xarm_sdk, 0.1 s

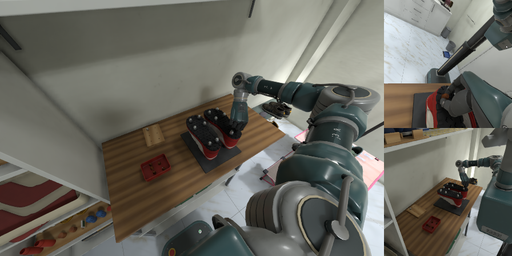R 367 -450 192, 0 1 -100, -82 57 0, 3, tips 19 35 124, 16 59 126, 7 45 62, -10 42 56, -22 42 51. Base. Head -30 49. Camera 121 -44 679, 57 -33 -76, -50 -87 0
arm.set_servo_cartesian([367.4, -450.1, 191.8, 179.8, 0.3, -124.8])
arm.set_gripper_position(24)
arm.move_thumb(19.3, 34.6, 123.8)
arm.move_index(15.6, 59.3, 125.5)
arm.move_middle(6.9, 45.4, 62.2)
arm.move_ring(-10.1, 42.3, 56.0)
arm.move_little(-22.0, 42.3, 50.6)
base.move(0.0, 0.0, 0.0)
head.move(-30.1, 49.0)

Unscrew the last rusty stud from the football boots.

arm.set_servo_cartesian([366.3, -451.2, 192.0, 179.6, -0.2, -95.9])
arm.set_gripper_position(0)
arm.move_thumb(16.1, 63.1, 110.7)
arm.move_index(21.6, 28.4, 109.6)
arm.move_middle(6.9, 45.4, 62.1)
arm.move_ring(-10.2, 42.8, 56.0)
arm.move_little(-21.4, 41.8, 50.9)
base.move(-0.1, 0.0, 0.0)
